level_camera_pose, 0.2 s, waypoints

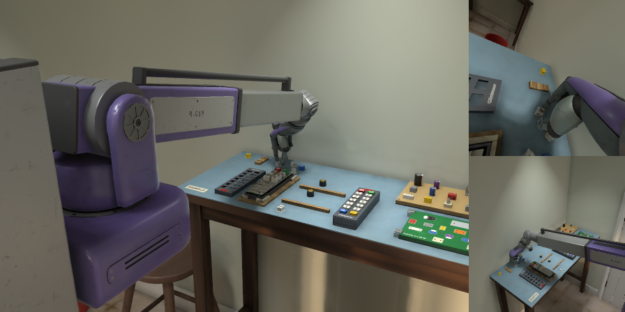R 130 537 1456, 0 100 0, -43 0 90, 6, tips 15 30 122, 15 66 123, 7 36 86, -9 31 78, -18 32 70. Base. Camera 559, -1 34 94, 100 3 0
R532634614500600500457500590006t500500500i500500500m500500500r500500500l500500500 B500500500

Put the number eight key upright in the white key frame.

R532636614500600500459500591006t500501500i500499500m499500500r500500499
